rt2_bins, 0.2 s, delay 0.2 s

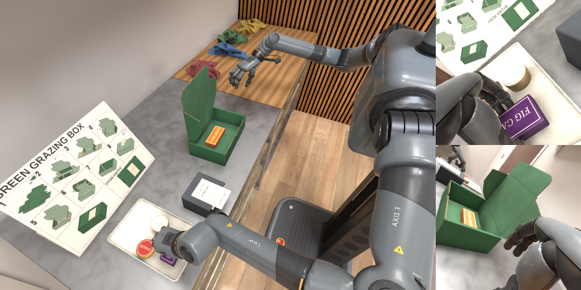R 584 -237 935, 17 30 -94, 44 83 34, 62, tips 17 8 123, 27 86 125, 6 86 124, -16 86 121. L 486 515 828, 0 1 -100, -100 -5 0, 47, tips 17 -14 124, 26 -77 125, 6 -78 125, -13 -40 66. Base. Camera 259 657 1555, 30 -59 -75, -89 -45 -1

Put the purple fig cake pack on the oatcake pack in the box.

0 128 128 128 128 128 128 91 128 128 128 128 128 128 128 128 128 128 128 128 128 128 128 128 128 128 177 129 121 127 128 133 128 128 131 127 128 128 126 128 128 128
